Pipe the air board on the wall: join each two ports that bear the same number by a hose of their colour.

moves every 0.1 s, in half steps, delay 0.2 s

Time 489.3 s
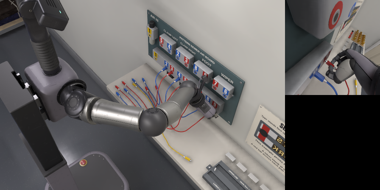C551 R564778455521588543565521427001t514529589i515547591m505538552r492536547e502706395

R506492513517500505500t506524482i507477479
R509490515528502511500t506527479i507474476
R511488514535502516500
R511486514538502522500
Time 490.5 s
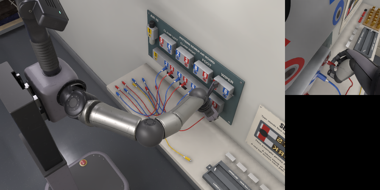C551 R564776457507573568556554437000t512534589i515551593m505538552r492536547e499711388

R508488525470500469500
R508488525473498472500
R506492521477498476500
R505490519485496484500
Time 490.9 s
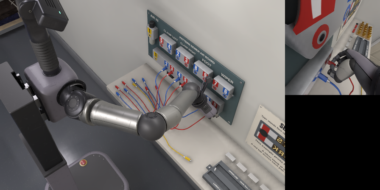C551 R564776457520582554562533429000t512535588i515552593m505538552r492536547e501707392

Rt507522482i509469472
hold
hold
R505490517509498503500
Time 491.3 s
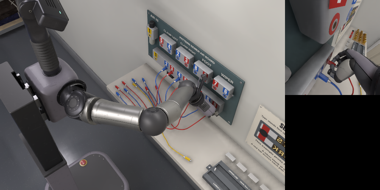C551 R565776457526584547564521426000t512535588i515552593m505538552r492536547e502706396

R507490517516498507500
R507490517525498516500
R509490517532498519500
R509488515534498522500
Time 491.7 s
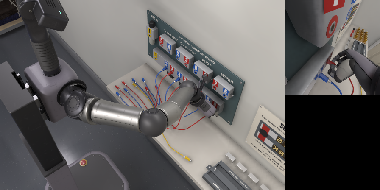C551 R564776457523583551563527427000t512535588i514553593m505538552r492536547e502706395

R509488515536498522500
R511488514532498521500
R511488514529498517500
hold
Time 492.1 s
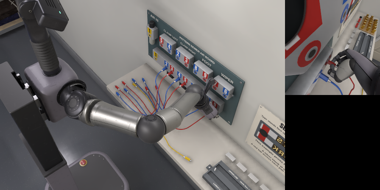C551 R564776458512575565557548434000t512535588i514553593m505538552r492536547e500709391

hold
hold
hold
R506492509504496497500
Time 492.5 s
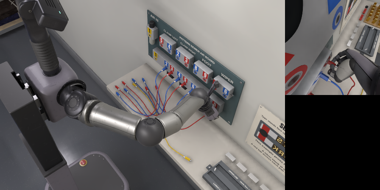C551 R564775458507569572553558439000t512535589i514553593m505538552r492536547e499710389

R501498504t505517487i506473481
R498498502t502507496i502489495
R498498502t500499500i500501500
Rt500498500i500503500
R496496503t500500499i500501500
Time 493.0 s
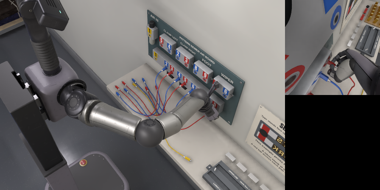C551 R564776458507568573554558440000t512534589i515552593m505538552r492536547e499711387

R495492497t500499500i500501500
R491484485t500492500i499505499m500499502r500499501
R480468469t500489502i499507498m500499505r500499504
R465454453t501490502i499504499m500498506r500499504
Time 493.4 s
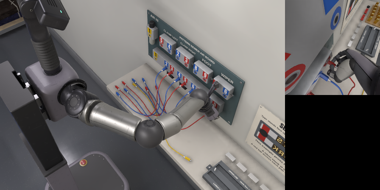C551 R564775458507568573555558441000t512533589i514555593m505538552r492536547e498711387

R458446446i500499499m500499506r500499505
R459450450m500500505r500499504
R472466466t501499500r500499504
Rm500500502
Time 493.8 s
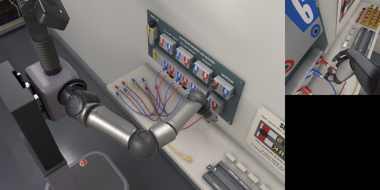C551 R560769451507568573555558440012t513523590i514560592m505536558r492535551e492715378

Ri500499500
Rm500500501
hold
hold
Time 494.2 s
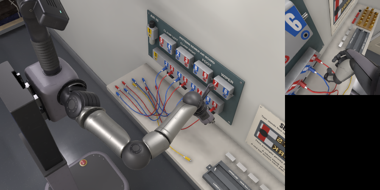C551 R557765446507568573555558441012t514522590i514557591m505536562r492534555e488720373

B497503500
B488511500
B477522500
B466532500
B461537500
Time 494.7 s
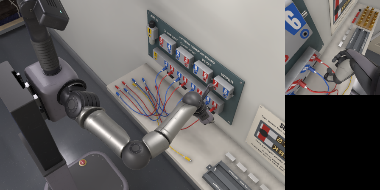C551 R555766447507568573555559441012t514522590i514557592m505536562r492534555e486720374

B460538500
B466533500
B476523500
B488511500
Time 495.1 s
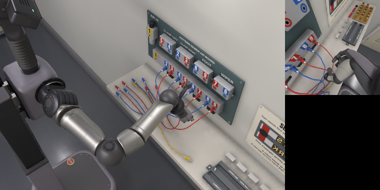C551 R533764449507568573555558441012t514522590i514557592m505536562r492534555e465720376

hold
hold
hold
hold
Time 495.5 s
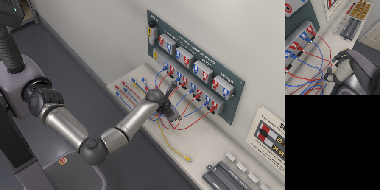C551 R524765449507568573555559441012t514522590i514557592m505536562r492534555e456720377

hold
hold
hold
R492498512500496498500t500502500i500498500
